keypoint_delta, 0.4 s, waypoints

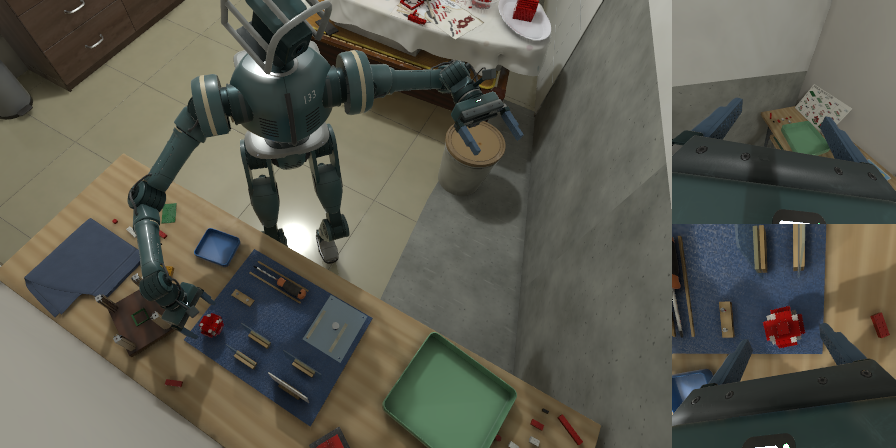R -378 1207 352, 33 94 -12, -34 0 -94, 95. L 390 785 659, 39 13 -91, -92 -1 -40, 110. Base. Camera 1308, 1 88 48, 100 -1 0

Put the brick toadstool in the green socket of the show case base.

R516547495500499498498499499 L500500500 B500500500
